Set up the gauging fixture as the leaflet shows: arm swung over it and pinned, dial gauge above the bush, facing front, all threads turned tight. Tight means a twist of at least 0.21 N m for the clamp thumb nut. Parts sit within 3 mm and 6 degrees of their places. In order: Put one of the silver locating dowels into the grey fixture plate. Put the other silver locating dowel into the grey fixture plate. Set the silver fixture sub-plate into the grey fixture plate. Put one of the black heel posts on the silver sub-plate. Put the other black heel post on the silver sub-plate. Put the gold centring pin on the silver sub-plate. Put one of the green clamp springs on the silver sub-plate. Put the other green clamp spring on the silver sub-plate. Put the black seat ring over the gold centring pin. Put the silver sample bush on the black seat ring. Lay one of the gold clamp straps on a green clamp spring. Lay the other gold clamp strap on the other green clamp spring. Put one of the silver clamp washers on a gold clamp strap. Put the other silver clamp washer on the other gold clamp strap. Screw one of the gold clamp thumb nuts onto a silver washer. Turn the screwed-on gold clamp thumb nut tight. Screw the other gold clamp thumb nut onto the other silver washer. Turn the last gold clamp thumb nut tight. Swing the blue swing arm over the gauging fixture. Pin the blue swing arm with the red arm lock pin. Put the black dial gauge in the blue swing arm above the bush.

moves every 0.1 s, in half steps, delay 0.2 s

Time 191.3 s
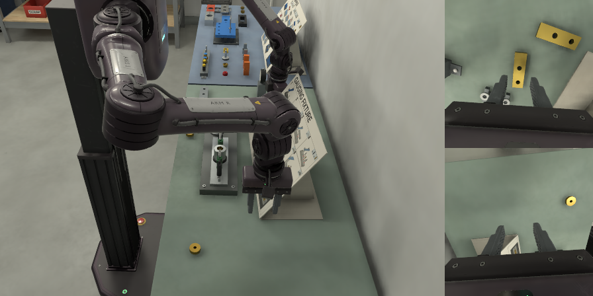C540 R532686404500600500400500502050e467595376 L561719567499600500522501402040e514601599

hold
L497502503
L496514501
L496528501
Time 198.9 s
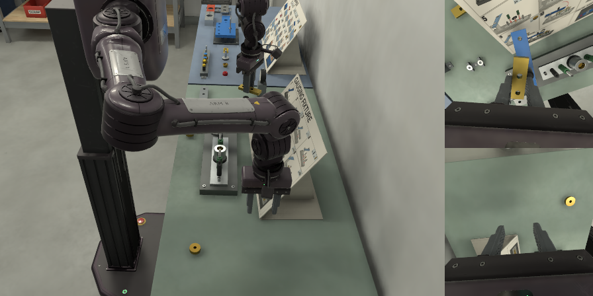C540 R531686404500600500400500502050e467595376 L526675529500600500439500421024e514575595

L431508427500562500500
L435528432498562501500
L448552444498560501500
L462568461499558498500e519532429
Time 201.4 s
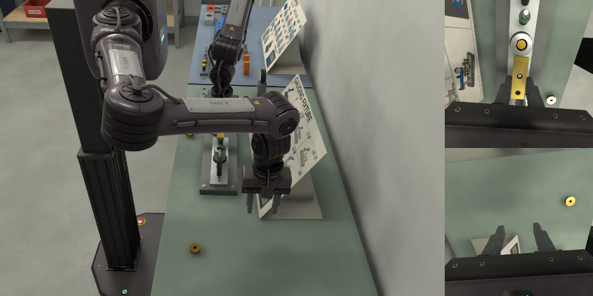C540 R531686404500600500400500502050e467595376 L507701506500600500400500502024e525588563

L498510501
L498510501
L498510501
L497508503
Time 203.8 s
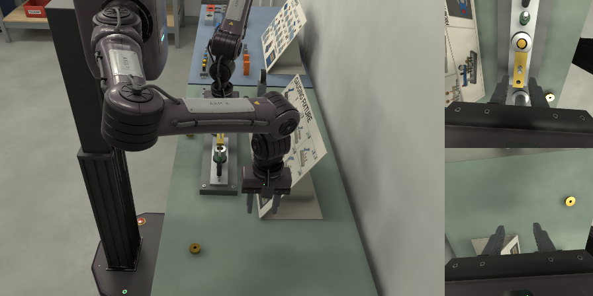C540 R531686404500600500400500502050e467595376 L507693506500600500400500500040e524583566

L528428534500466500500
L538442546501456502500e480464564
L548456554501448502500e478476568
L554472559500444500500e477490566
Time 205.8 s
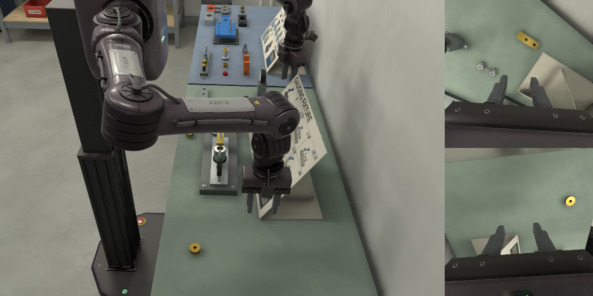C540 R531686404500600500400500502050e466595376 L572682556500600500554500416040e515585596

L537568495499440498500
L524580498500438497500
L516584500502438499500
L510580499500444497500
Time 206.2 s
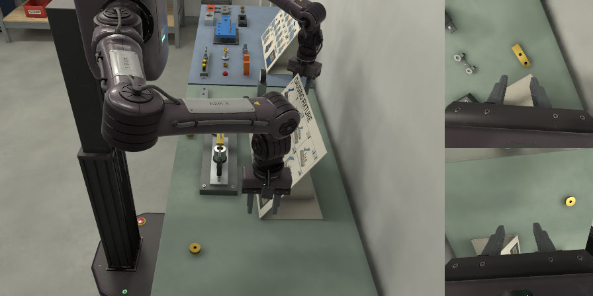C540 R531686404500600500400500502050e466595376 L581696555499600500587501450040e520597585

L506574501500450497500
L501564502500458500500
L498552501500466500500
L497538500499476498500
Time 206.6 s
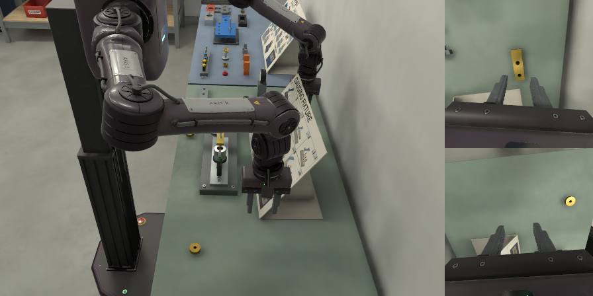C540 R531686404500600500400500502050e466595376 L584713555499600500599501487040e521610577

L496524501499484498500
L495514504
L497504503502498499500
hold
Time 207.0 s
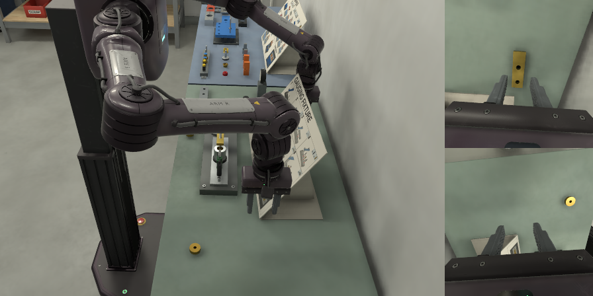C540 R531686404500600500400500502050e466595376 L584719554500600500600500500040e520615573

hold
L494498502
hold
hold
hold
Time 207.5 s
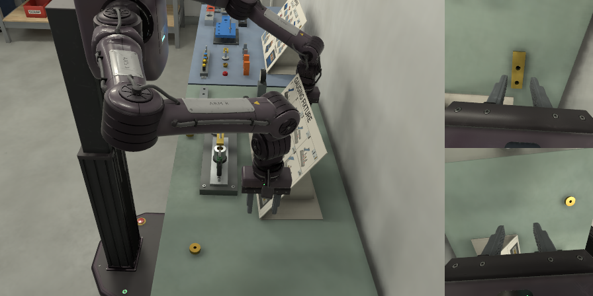C540 R531686404500600500400500502050e466595376 L584720554500600501600500500040e520615573

hold
L493498504
hold
hold
hold
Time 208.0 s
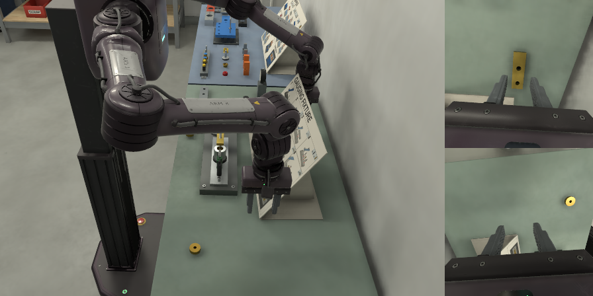C540 R531686404500600500400500502050e466595376 L584720555500600501600500501040e520615573

L494514502
L493530504
L494534502500498500500
L497528503499498498460
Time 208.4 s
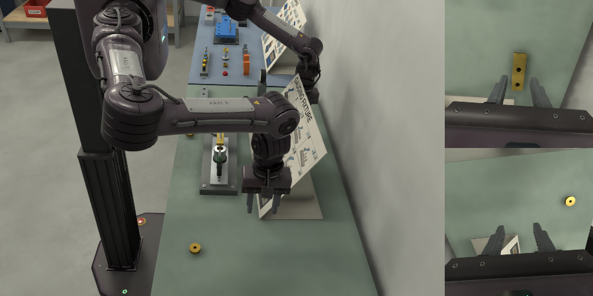C540 R531686404500600500400500502050e466595376 L583723555500600501600500500040e520617571

L494518502
L493508504500500500500
hold
hold
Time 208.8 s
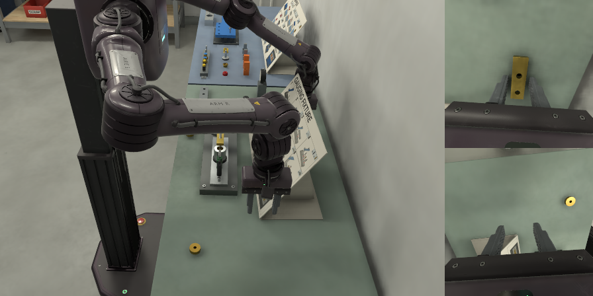C540 R531686404500600500400500502050e466595376 L584728555500600500600500501024e519621565

hold
hold
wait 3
L491496502
hold
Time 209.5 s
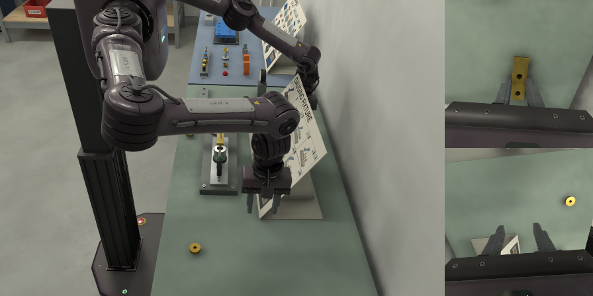C540 R531686404500600500400500502050e466595376 L584728555500600500600500501024e519621565

L493496504
hold
hold
L493478504
L491454502
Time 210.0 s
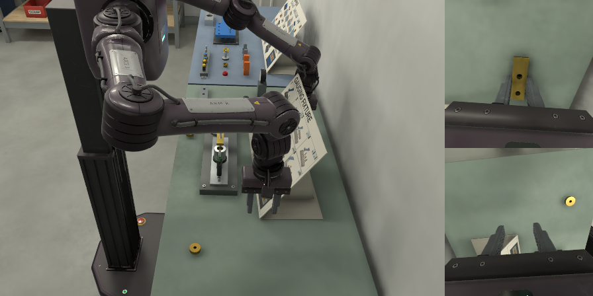C540 R531686404500600500400500502050e466595376 L583728555500600500600500501024e519621566

L490424503e509444558
L483400504
L474386506
L463384505
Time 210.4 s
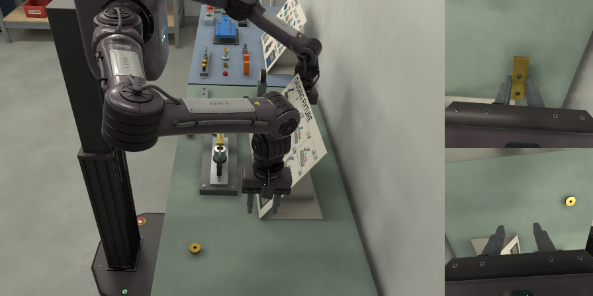C540 R532686404500600500400500502050e466595376 L582716555500600501600500501024e520609581

L444392505498502501500e480436569
L424406506e473426567
L401432510e464436566
L386454507e461452559
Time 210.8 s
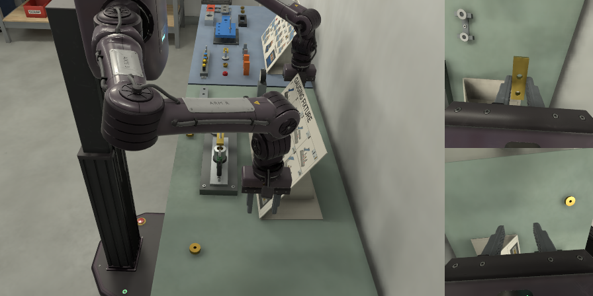C540 R531686404500600500400500502050e466595376 L573692555501600500600499500024e515594598

L382466489e466466544
L385470468501502502500e480476522
L399470444e501470494
L412466422e518470472
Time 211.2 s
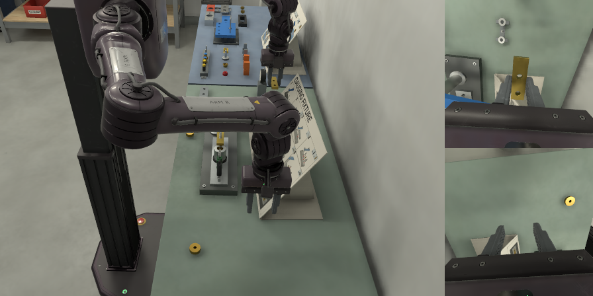C540 R531686405500600500400500502050e466595376 L549682554501600500600499500024e507586609

L425468407e533464446
L437468399e541462427
L444468396500502503500e542464413
L448468395e536460402
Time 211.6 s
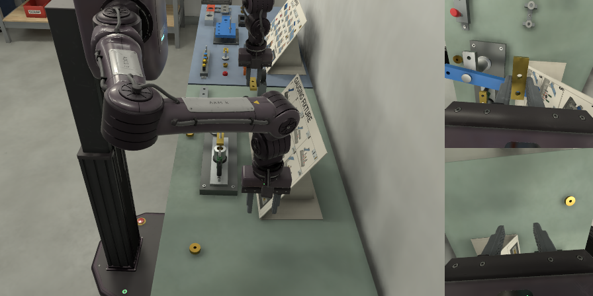C540 R531686404500600500400500502050e467595376 L531675536501600501600499500024e513578599

L450468393e530468399
L448468395e523478397
L447476393e513470388
L450490393499502498500e506478386
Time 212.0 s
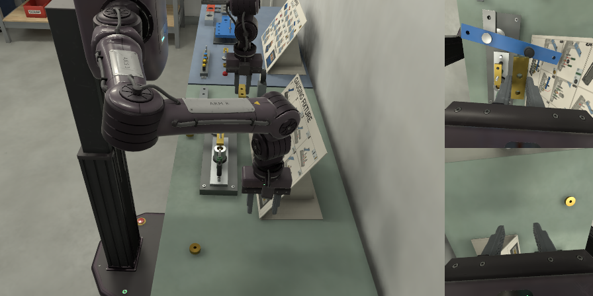C540 R531686404500600500400500502050e467595376 L521668512500600501600500499024e520571577

L453512396e505508387
L453538403e503532391
L462568423e500550401
L472590445e503570425
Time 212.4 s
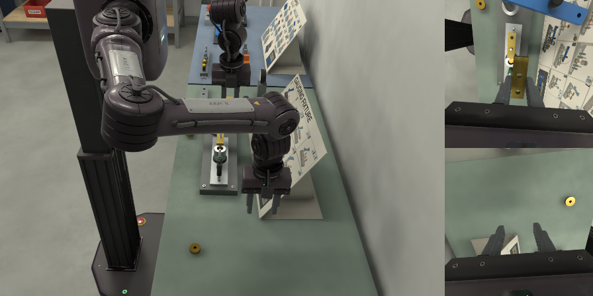C540 R531686404500600500400500502050e467595376 L510669488500600501600500498024e521571552

L484594469e502574449
L493584488497502500500
L497560500
L497538503
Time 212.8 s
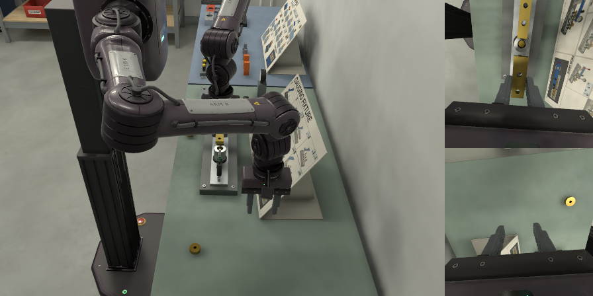C540 R531686404500600500400500502050e467595376 L505688477500600501600500498024e521585539

L497518503
hold
hold
L500498503
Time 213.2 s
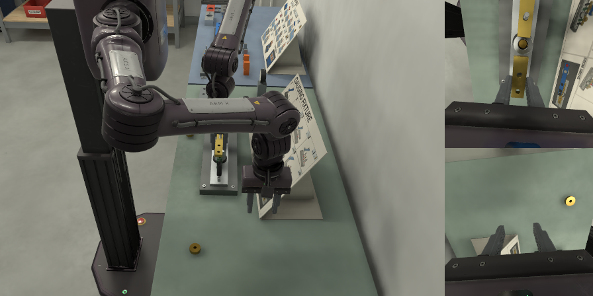C540 R531685404500600500400500502050e467595376 L505696476500600500600500497024e521589538

L500498503503500500500
L501500504507500499500
L501500502510500499500
L501498502507500499500
